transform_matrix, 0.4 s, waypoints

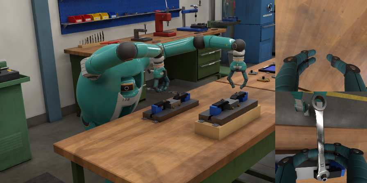R 319 72 83, 0 13 -99, -10 99 13, 11, tips 0 -14 128, 12 14 131, -12 14 131. L 601 413 80, 0 -1 -100, -92 -39 0, 28, tips 0 23 145, 12 -22 146, -12 -22 147. Base. Camera 1601 -1388 665, -68 67 -28, 71 70 -5
right matrix: -0.995 -0.102 -0.001 0.319 -0.101 0.987 0.128 0.072 -0.012 0.128 -0.992 0.083; gripper: 0.011; thumb: 0.000 -0.014 0.128; index: 0.012 0.014 0.131; middle: -0.012 0.014 0.131
left matrix: 0.388 -0.922 -0.001 0.601 -0.922 -0.388 -0.009 0.413 0.008 0.004 -1.000 0.080; gripper: 0.028; thumb: 0.000 0.023 0.145; index: 0.012 -0.022 0.146; middle: -0.012 -0.022 0.147
base: 0.000 0.000 0.000

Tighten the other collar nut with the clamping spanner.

right matrix: -0.996 -0.092 -0.008 0.319 -0.091 0.967 0.237 0.070 -0.014 0.237 -0.971 0.083; gripper: 0.000; thumb: 0.000 -0.003 0.121; index: 0.012 0.003 0.123; middle: -0.012 0.005 0.126
left index: 0.012 -0.021 0.146
